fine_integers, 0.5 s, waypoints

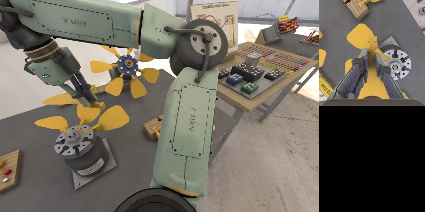R 564 200 295, 7 -20 -98, -98 15 -10, 13. Base. Camera 238 -6 559, 73 -5 -69, -7 -100 0
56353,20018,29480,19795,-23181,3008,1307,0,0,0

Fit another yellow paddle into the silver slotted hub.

49234,31537,28999,23738,-20608,2807,726,4,1,0
